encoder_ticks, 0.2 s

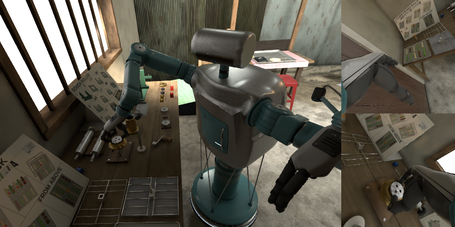R joints 135 34 -124 111 69 -61 89, 582 -158 84, 0 0 -100, 100 -10 0, 26, tips 17 19 107, 17 75 108, 6 45 63. L joints -59 83 134 119 104 -110 26, 328 440 306, 0 0 -100, -100 0 0, 96, tips 15 12 123, 21 -106 124, 4 -106 125. Torso joints 182. Base. Camera 631 523 642, -36 -74 -56, -88 47 -6
3582,2433,632,3309,2828,1358,3065,26,17,19,107,17,75,108,6,45,63,1374,2992,3578,3403,3237,801,2338,96,15,12,123,21,-106,124,4,-106,125,182,0,0,2048

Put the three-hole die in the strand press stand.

3578,2433,631,3310,2822,1359,3070,11,17,24,106,18,69,107,6,45,63,1374,2991,3578,3403,3237,801,2338,96,15,12,123,21,-106,124,4,-106,125,182,0,0,2048
